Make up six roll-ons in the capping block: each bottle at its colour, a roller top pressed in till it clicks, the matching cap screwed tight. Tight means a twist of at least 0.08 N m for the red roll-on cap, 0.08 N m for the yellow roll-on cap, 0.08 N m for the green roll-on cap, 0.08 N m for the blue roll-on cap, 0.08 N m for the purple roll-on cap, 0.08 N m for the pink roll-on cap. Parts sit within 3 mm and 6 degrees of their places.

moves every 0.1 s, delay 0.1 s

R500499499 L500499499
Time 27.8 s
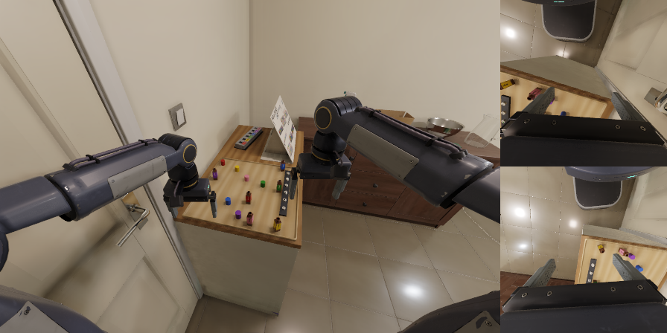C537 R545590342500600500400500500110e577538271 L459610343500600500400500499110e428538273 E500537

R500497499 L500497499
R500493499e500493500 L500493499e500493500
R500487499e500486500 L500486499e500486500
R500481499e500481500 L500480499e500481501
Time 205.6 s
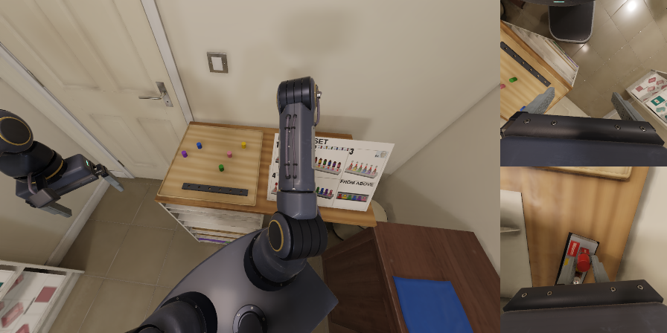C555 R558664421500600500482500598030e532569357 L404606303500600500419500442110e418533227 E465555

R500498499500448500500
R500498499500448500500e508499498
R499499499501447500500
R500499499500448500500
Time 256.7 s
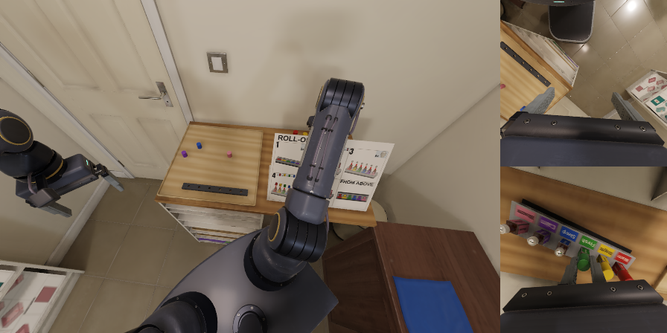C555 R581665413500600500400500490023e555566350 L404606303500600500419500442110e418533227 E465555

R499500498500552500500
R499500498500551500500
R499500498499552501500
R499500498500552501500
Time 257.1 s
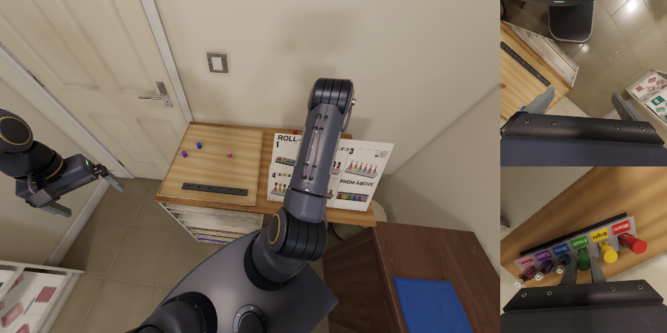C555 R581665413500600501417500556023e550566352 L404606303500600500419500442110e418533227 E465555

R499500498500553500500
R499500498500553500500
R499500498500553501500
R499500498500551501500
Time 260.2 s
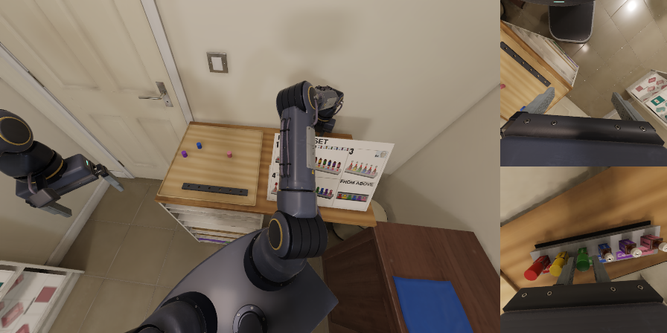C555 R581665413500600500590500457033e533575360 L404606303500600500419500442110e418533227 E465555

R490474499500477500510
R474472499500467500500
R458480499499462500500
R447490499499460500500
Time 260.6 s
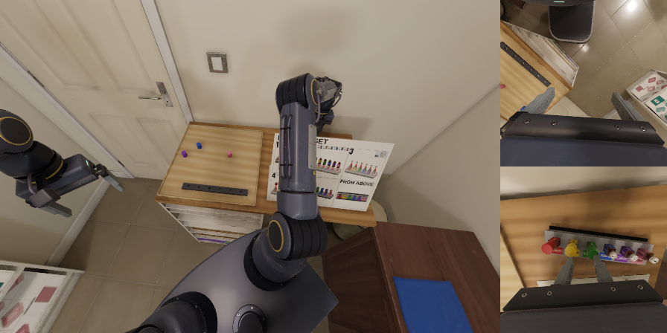C555 R574655413500600500600500496043e531567356 L404606303500600500419500442110e418533227 E465555

R439497499500458500500
R439499499500459500500
R440499499499460500500
R440499499499460500500e476494491
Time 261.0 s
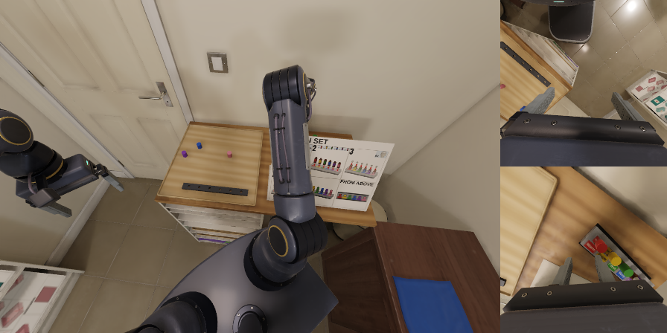C555 R548654413501600499583500556043e522559350 L404606303500600500419500442110e418533227 E465555

R440499499500460500500e477496491
R438499499500459500500e480497492
R439499499500460499500
R439499499500459499500
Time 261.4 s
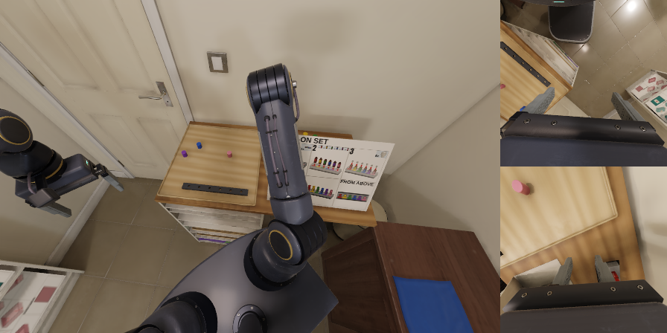C555 R522654413502600499536500593043e513557346 L404606303500600500419500442110e418533227 E465555

R439499499500459500500
R441499500500460500500
R441499500500460500500
R439499500500459500500
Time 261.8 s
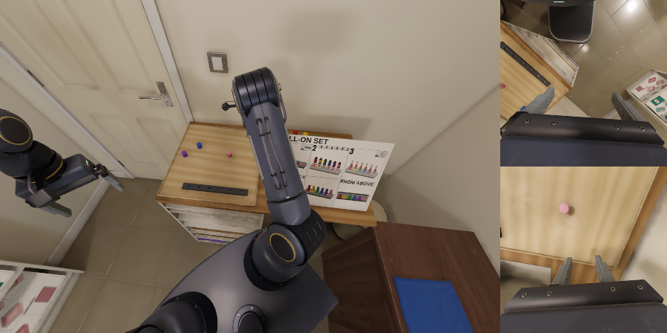C555 R495654413503600501474500597043e505558344 L404606303500600500419500442110e418533227 E465555

R440499500500460500500
R441500499500461500500
R438500499501459500500
R440499500501460500500
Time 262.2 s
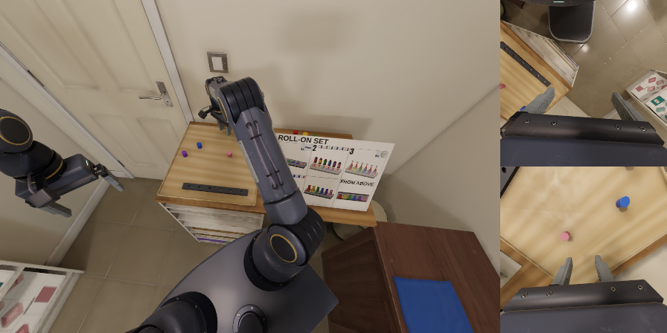C555 R471654413503600502428500569043e496564345 L404606303500600500419500442110e418533227 E465555

R439502500501459500500
R443509500501460500500
R451519499500462500500
R465530499500464501500
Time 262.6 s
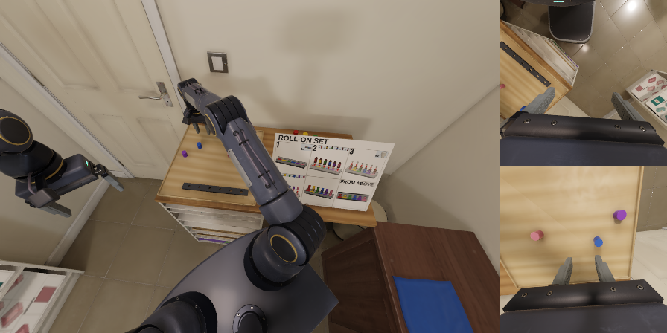C555 R445655414501600504401500515043e486577347 L404606303500600500419500442110e419533227 E465555

R481533500501471501500
R492528500501479501500
R498519499500488501500
R500511499500495500500
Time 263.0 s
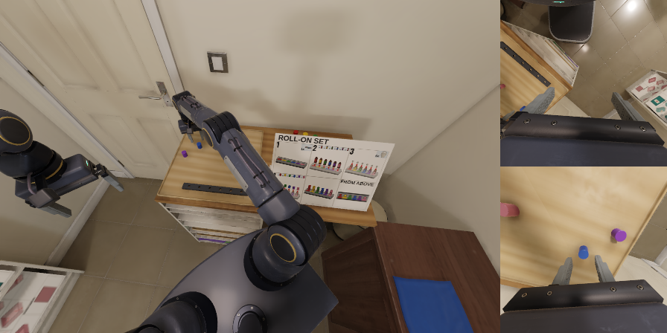C555 R434669413499600504405500469043e481591350 L404606303500600500419500442110e419533227 E465555

R501505499
hold
hold
hold
hold
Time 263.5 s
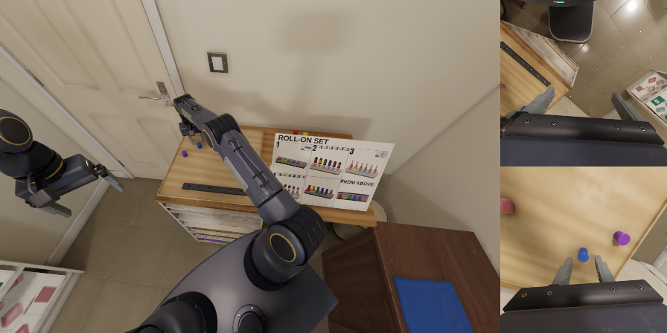C555 R434672413499600504406500466043e481593350 L404606303500600500419500442110e419533227 E465555

hold
R501499500
hold
R502500499
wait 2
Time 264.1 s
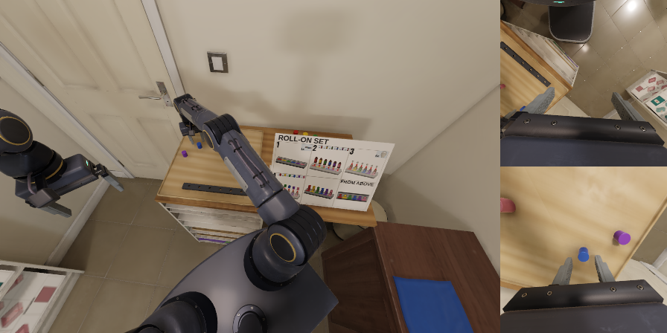C555 R434672414499600504406500467043e481593350 L404606303500600500419500442110e419533227 E465555

R501504499
R501510499
R501516499
R501518499
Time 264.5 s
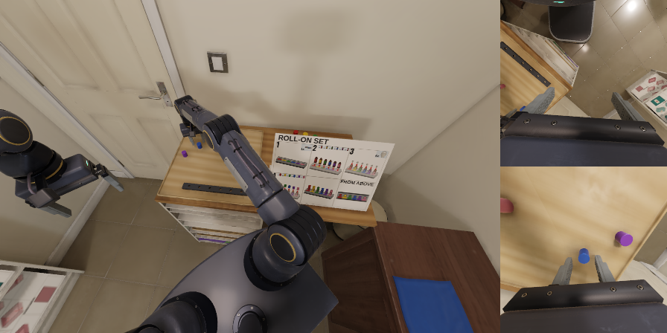C555 R435674414499600504406500467043e481594351 L404606303500600500419500442110e419533227 E465555

R501513499
R501504499
R501500499
hold
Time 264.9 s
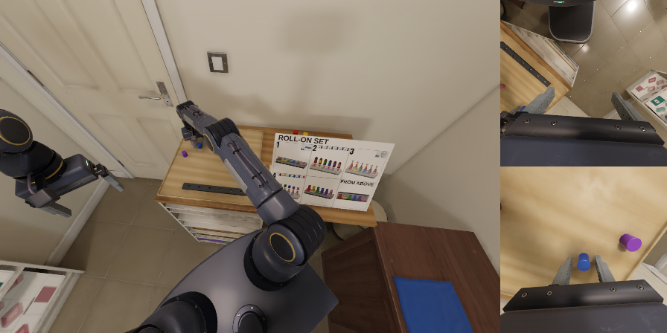C555 R435680414499600504406500467043e481598351 L404606303500600500419500442110e419533227 E465555

R501499499500500501460
R501499499500500501460
R501499499500500500460
hold
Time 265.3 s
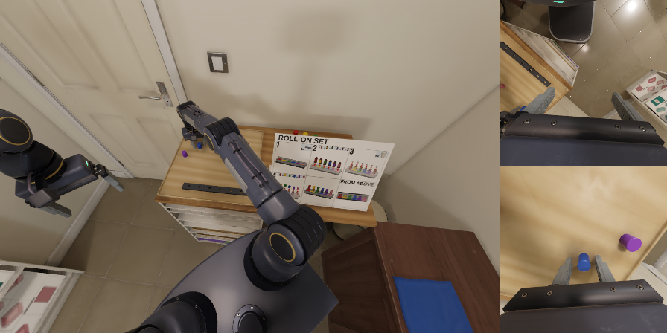C555 R435680414498600504406500467043e481597351 L404606303500600500419500442110e419533227 E465555

R502499499500500500470
hold
R501499499
hold
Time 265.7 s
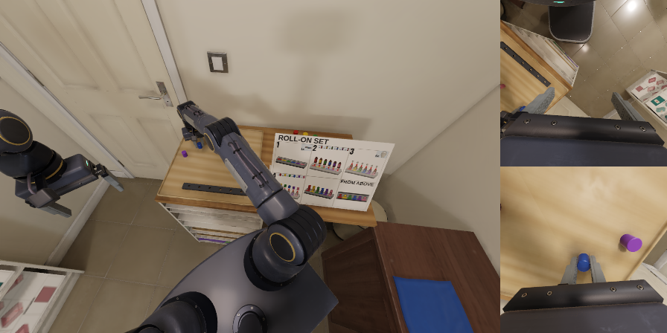C555 R435680414498600504406500467022e481597351 L404606303500600500419500442110e419533227 E465555

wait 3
R501489499501501500500
R503477499501503500500
R508463499500504500500
R515457498499505500500
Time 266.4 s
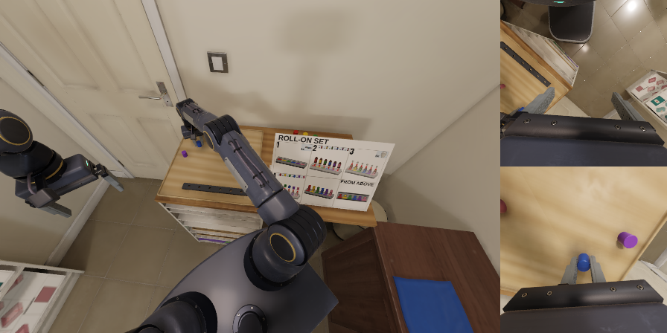C555 R435675414498600505405500469022e482593350 L404606303500600500419500442110e419533227 E465555

R527456498500506500500
R538463498500506500500
R547471499500506500500
R552480500499506499500
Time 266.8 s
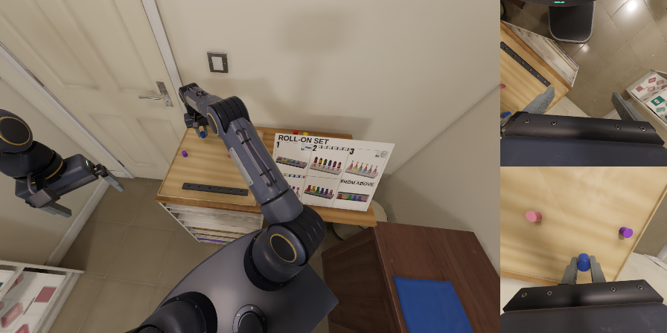C555 R443660413498600505403500475022e489575348 L404606303500600500419500442110e419533227 E465555

R554488500499506499500
R555494500500506500500
R557497500500506500500
R556498501500506500500
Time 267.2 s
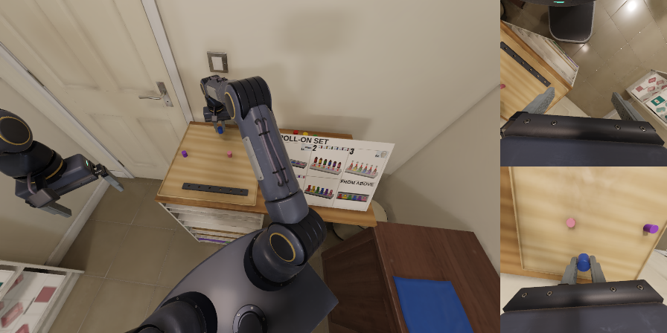C555 R469652414499600505401500486022e502562346 L404606303500600500419500442110e419533227 E465555

R554499501500506500500
R554499500500506500500
R556499500500506499500
R555499501500506499500
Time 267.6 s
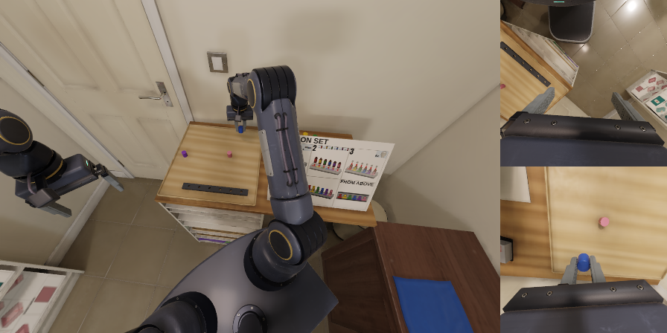C555 R490652415499600505400499494022e515556345 L404606303500600500419500442110e418533227 E465555

R556499501500506500500
R556499500500506500500e521496500
R555499499500506500500e519498500
R556499499500506500500
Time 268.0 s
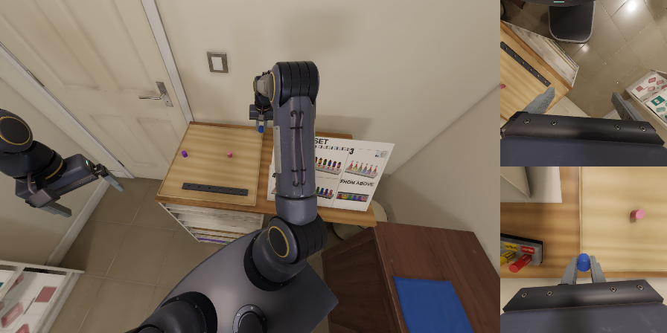C555 R514652415500600505400500503022e525553345 L404606303500600500419500442110e418533227 E465555

R555500498500506500500
R555499498500506499500
R556499497500506499500
R555499496500506500500
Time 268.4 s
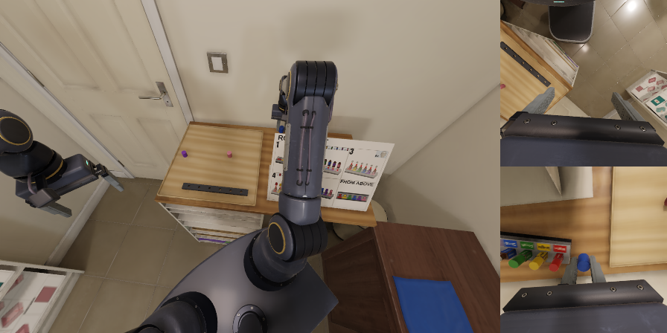C555 R538652415500600505401500512022e534553345 L404606303500600500419500442110e418533227 E465555

R554499495501506500500
R554499494501505500500
R554499493500505500500
R553500492500506499500
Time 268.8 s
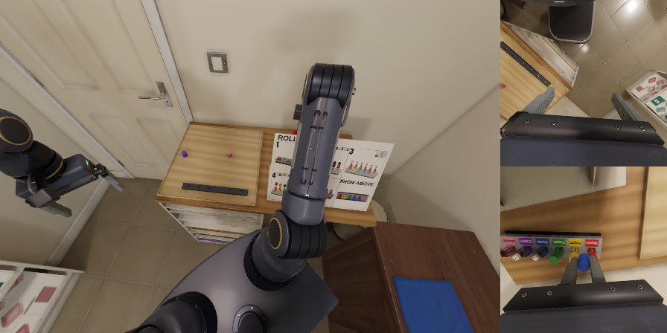C555 R563652414501600505402500521022e544555345 L404606303500600500419500442110e418533227 E465555

R550502491500506499500
R542503491500505500500
R532505493500504500500
R520507495
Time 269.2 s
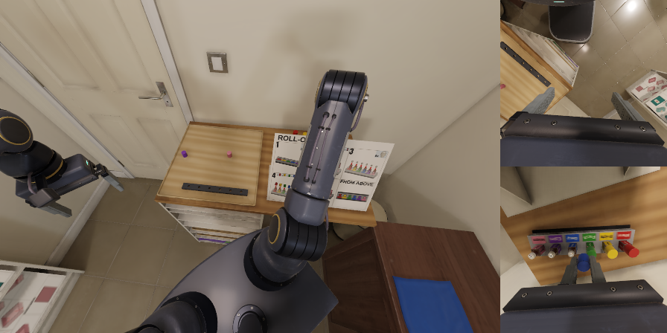C555 R587653410501600505405500530022e553559346 L404606303500600500419500442110e418533227 E465555

R509508496
R502507498501501500500
R500504499
R500501499
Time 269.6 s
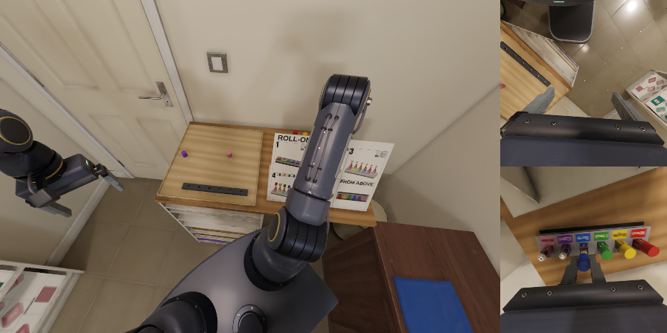C555 R593657409501600505405500532022e555562347 L404606303500600500419500442110e418533227 E465555

hold
hold
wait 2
R498498498
hold
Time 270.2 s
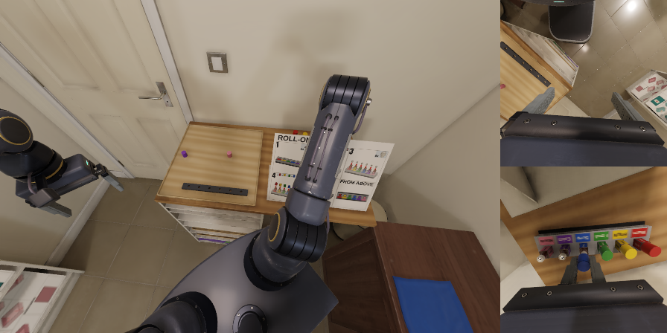C555 R593657409501600505405500532022e555562347 L404606303500600500419500442110e418533227 E465555

hold
R500499499
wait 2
R500502498
R500505498
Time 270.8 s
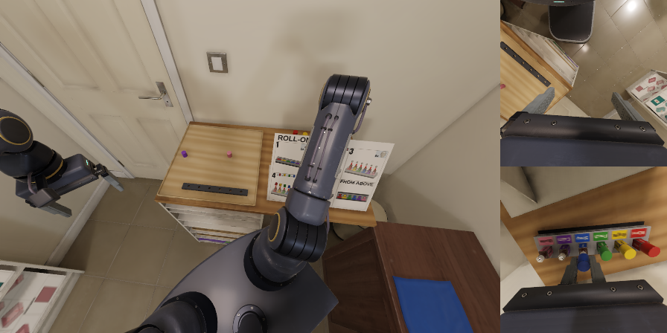C555 R592657409501600505405500532022e555562347 L404606303500600500419500442110e418533227 E465555

R500509499
R500511499
R499511499
R499508499
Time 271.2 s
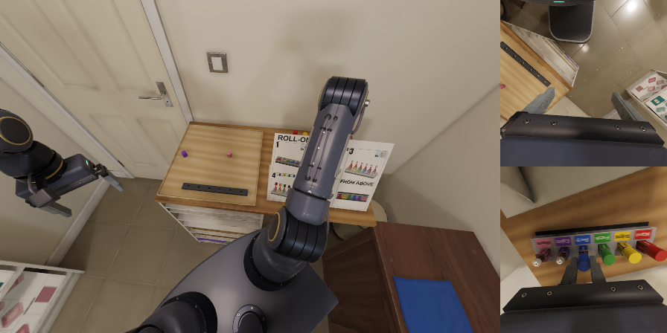C555 R592662409501600505405500532022e555564349 L404606303500600500419500442110e418533227 E465555

R500504498
hold
hold
R500502499499500500510
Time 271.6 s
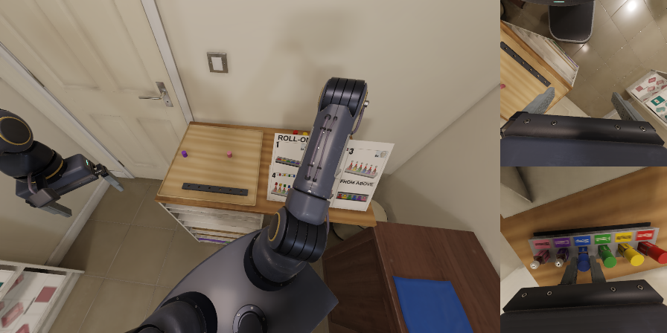C555 R592663410501600505405500532022e556565349 L404606303500600500419500442110e418533227 E465555

R500502499499500500508
hold
hold
hold
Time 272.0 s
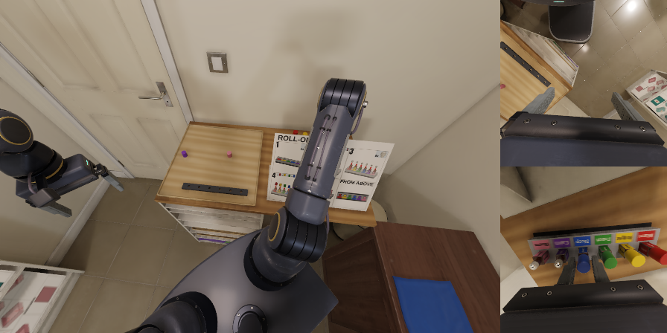C555 R592664409501600504405500532030e556565350 L404606303500600500419500442110e418533227 E465555

R500496499498500501500
R500495499496497501500
R500497499497483501500
R499498499499468500500
